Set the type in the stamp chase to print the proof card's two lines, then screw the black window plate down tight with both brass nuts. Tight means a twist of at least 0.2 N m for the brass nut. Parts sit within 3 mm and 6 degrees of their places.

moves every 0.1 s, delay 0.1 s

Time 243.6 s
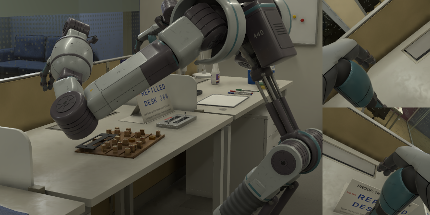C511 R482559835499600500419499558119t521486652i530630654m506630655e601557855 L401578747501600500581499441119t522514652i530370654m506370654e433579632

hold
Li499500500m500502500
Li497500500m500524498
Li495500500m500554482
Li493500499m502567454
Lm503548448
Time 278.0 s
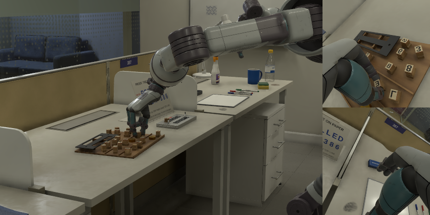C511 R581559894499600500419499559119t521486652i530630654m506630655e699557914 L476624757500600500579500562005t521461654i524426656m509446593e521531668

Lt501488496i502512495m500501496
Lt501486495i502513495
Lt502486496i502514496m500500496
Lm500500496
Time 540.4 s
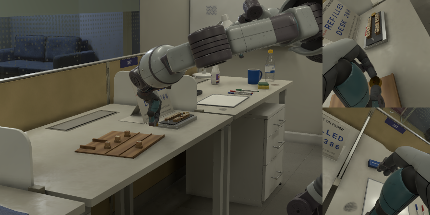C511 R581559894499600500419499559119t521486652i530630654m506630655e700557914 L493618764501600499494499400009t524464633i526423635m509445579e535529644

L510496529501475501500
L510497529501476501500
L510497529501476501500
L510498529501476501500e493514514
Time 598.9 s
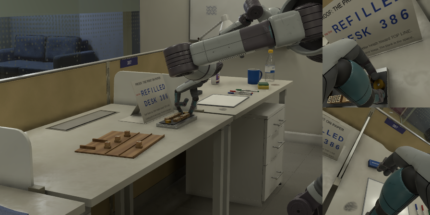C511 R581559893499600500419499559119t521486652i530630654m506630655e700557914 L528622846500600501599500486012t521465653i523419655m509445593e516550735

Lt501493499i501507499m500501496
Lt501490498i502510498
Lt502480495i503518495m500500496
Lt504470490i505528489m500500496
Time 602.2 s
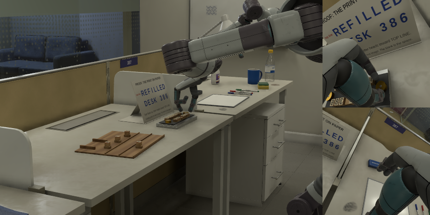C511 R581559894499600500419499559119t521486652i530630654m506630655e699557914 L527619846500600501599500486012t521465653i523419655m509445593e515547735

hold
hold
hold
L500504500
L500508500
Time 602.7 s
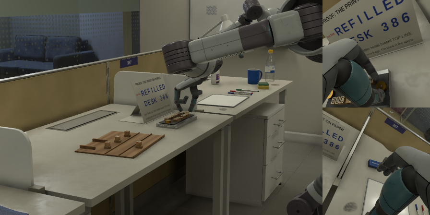C511 R581559894499600500419499559119t521486652i530630654m506630655e700557914 L527620846500600500599500486012t521465653i523419655m509445593e515547735

L500511500
L500510500
L500510500e501502501
L500513500e501503501
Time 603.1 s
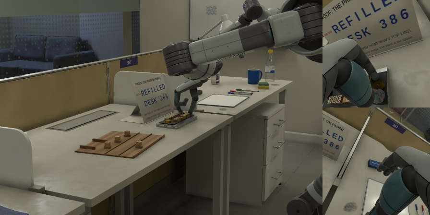C511 R581559894499600500419499559119t521486652i530630654m506630655e700557914 L527622846500600500599500486012t521465653i523419655m509445593e516548735

L500514500
Lt501496500i501503500m500500499
Lt501492499i501507499m500501496
Lt502489497i502511497
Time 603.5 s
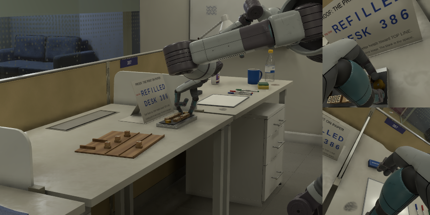C511 R581559894499600500419499559119t521486652i530630654m506630655e700557914 L527622846500600501599500486012t521465653i523419655m509445593e516548735

Lt501490498i501509498m500500496
Lt502483495i502515495m500500496
Lt504472490i505526490m500500496
L499513499499504500500t505466487i506531487m500500496
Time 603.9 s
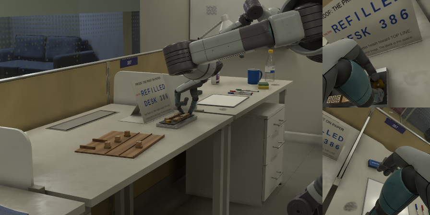C511 R581559894499600500419499559119t521486652i530630654m506630655e700557914 L528622846500600501599500486008t520462652i524423654m509446587e516548735

L499513499499510500500m500500496
L499513499499515500500m500500496
L498513499499518500500m500500496e496494485
L498513499499518500500
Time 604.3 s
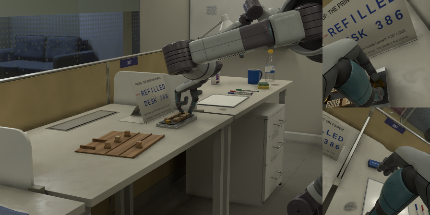C511 R581559894499600500419499559119t521486652i530630654m506630655e700557914 L528623846500600501596500472006t523461652i524423653m509446582e514546731

L498513500499518500500m500499498
L498512500499518500500
L498512500499518500500
L498512501500519499500e498494486
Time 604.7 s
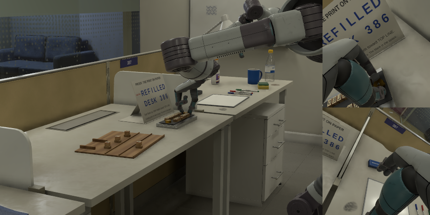C511 R581559894499600500419499559119t521486652i530630654m506630655e700557914 L527623846499600500587501450007t527461652i524423653m509445580e513543725

L498512501500519499500
L499512501500515500500
hold
hold
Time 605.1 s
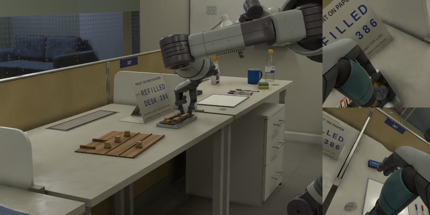C511 R581559893499600500419499559119t521486652i530630654m506630655e700557914 L527623846499600501574501433007t531461652i524424653m509445580e512540720

L500512501499502499500
hold
hold
L500510501t496475492i504523492m500500499
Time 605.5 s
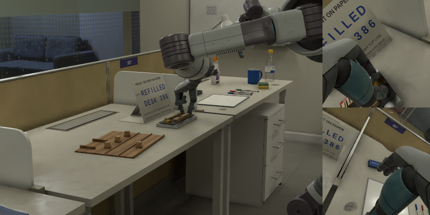C511 R581559894499600500419499559119t521486652i530630654m506630655e700557914 L527623846500600501574500433007t532461652i524424653m509445580e512540720

L500508501t498491498i501508498
L500505501t499500500i500501500m500500501
L501501501t499500500i500501500m500500501
L501497501i500501500
L501493501500500500500
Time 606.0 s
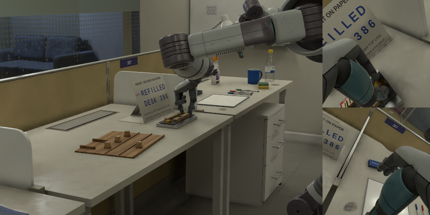C511 R581559894499600500419499559119t521486652i530630654m506630655e700557914 L527622846500600500573500432010t532464652i523422654m509445580e512539720

L501491501500494500500t499497499e500497507
L501493501500486500500e501500513
L502497501500475500500t496501500i500499500m500500502e503507523
L501500500500467500500t493503501i499497500m500501509
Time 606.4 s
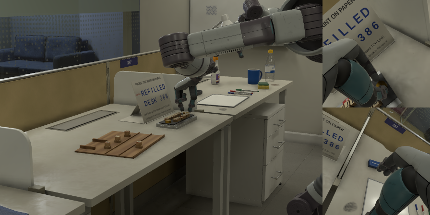C511 R581559894499600500419499559119t521486652i530630654m506630655e700557914 L527619846501600500581500442006t531461652i524424654m509445580e512540724

L501502500500465500500t492503502i499496501e507516533
L501501500499469501500m500500504
L501500500499480501500t497501501m500500503
Lm500501504
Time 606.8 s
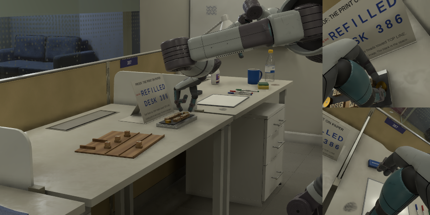C511 R581559894499600500419499559119t521486652i530630654m506630655e699557914 L527619846501600501599500483011t523464653i523419655m509446587e515545734

Lt499500500
Lm500500503
Lm500499502
L500503500
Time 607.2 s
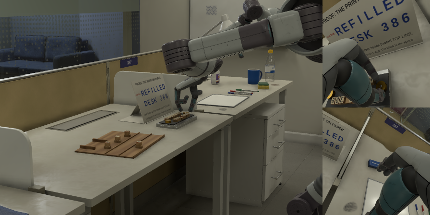C511 R581559894499600500419499559119t521486652i530630654m506630655e699557914 L527619846500600500599500486011t522465654i523419655m509447592e515546735

L500506500
L500509500
L500509500
L500510500
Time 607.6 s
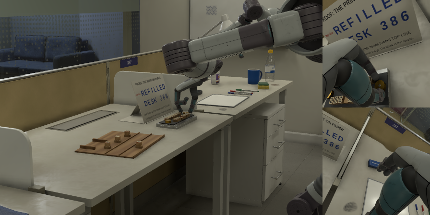C511 R581559894499600500419499559119t521486652i530630654m506630655e700557914 L527622846500600500599500486012t522465654i523419655m509446593e515547735

L500512499e501503501
L500514499
hold
hold
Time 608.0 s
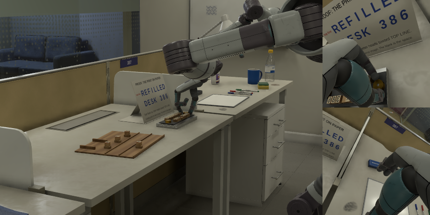C511 R581559894499600500419499559119t521486652i530630654m506630655e700557914 L528622847500600501599500486012t521464653i523419655m509446593e515547735

Li500502500
Li500505500
hold
Li501505500
Li501506500
Li501507500
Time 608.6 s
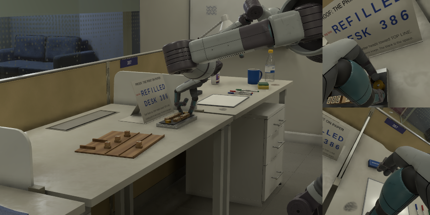C511 R581559894499600500419499559119t521486652i530630654m506630655e700557914 L527622847500600501599500486012t521466654i523421655m509446593e515547735

Li501508500
Li501509499
Lt500497500i501507499
Lt502484496i503518494m500500498
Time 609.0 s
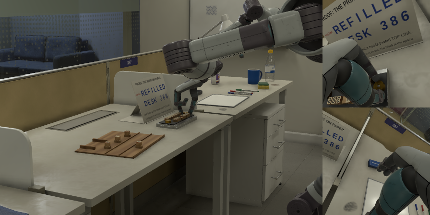C511 R581559894499600500419499559119t521486652i530630654m506630655e699557914 L527622847499600502599502486011t521467654i523424657m509446593e515547735

Lt503470490i506531487m500501496
Lt505460484i508540480
L501514499498501499500t505462485m500500496
L501514499498507499500i508539481m500500496
L501514498498514499500m500500496
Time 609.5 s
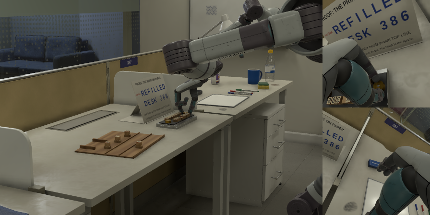C511 R581559894499600500419499559119t521486652i530630654m506630655e699557914 L527622847499600501599502485007t521464653i524426656m509446588e515547735

L500514498499517498500m500500496
L500514499499518498500e497495484
L500514499499518499500m500500496
L501514500499519499500
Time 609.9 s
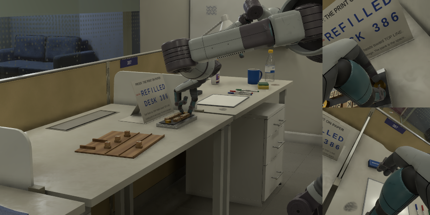C511 R581559893499600500419499559119t521486652i530630654m506630655e700557914 L527622846499600501593501464007t526464653i524426656m509446584e513543729

L501514500499519499500m500500497
L501514500499519499500m500499498
L501513501499518499500e498495488
L501513501499517499500t496463485m500498498e498494489
